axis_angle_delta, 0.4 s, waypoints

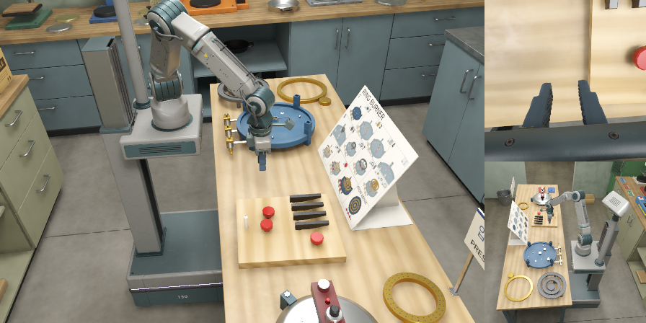R 386 -368 134, 0 0 -100, 3 -100 0, 29. Base. Camera 313 -1391 922, 1 80 -60, 100 -5 -5

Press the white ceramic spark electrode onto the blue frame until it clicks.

position: -5.7 -15.8 -2.7; rotation: -0.10 0.03 0.99 0.8
base: 0.0 0.0 0.0
